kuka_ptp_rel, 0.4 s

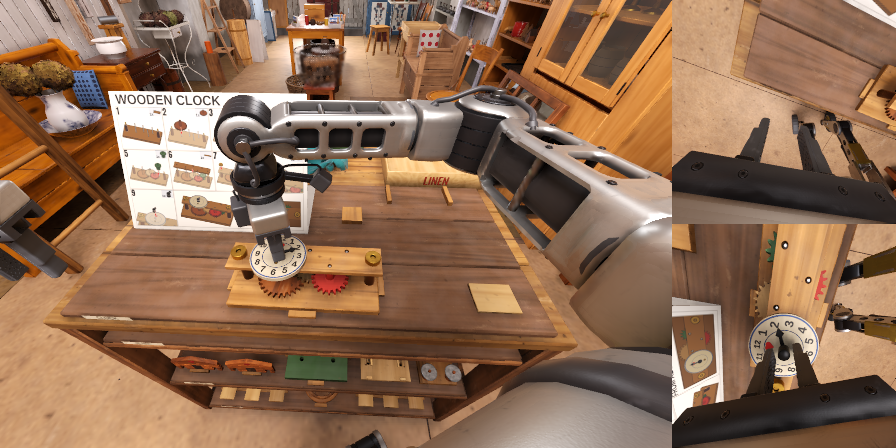R joints 84 23 -85 100 -95 94 -11, 417 -47 126, 0 0 -100, -100 4 0, 25. L joints 94 54 -85 101 -86 98 -151, 449 257 189, 0 0 -100, -30 -95 0, 40. Torso joints 431. Base. Head -23 45. Camera 115 -31 467, 65 -27 -71, -39 -92 0

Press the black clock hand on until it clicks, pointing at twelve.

R: PTP_REL {A1 1.31, A2 -0.01, A3 1.03, A4 0.05, A5 1.46, A6 1.33, A7 0.10}
